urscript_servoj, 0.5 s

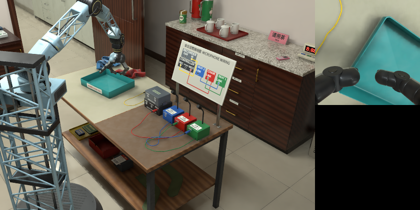R joints 26 56 14 84 -15 41 -96, 797 -214 173, 1 3 -100, 2 100 3, 21, tips 0 -23 158, 30 125 157, 0 21 160, -30 124 157. Torso joints 644. Base. Camera -1435 -989 1280, 84 18 -51, 21 -98 0
servoj([0.4537, 0.9802, 0.2451, 1.4721, -0.2556, 0.7195, -1.6754])
rq_move(219)
set_thumb([0.000, -0.023, 0.158])
set_index([0.030, 0.125, 0.157])
set_middle([0.000, 0.021, 0.160])
set_ring([-0.030, 0.124, 0.157])
set_torso([0.644])
set_base([0.000, 0.000, 0.0000])

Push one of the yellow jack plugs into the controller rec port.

servoj([0.4523, 0.9811, 0.2463, 1.4718, -0.2584, 0.7199, -1.6798])
rq_move(220)
set_thumb([0.000, -0.024, 0.158])
set_middle([0.000, 0.022, 0.160])
set_ring([-0.030, 0.124, 0.158])
set_base([0.004, 0.000, -0.0107])
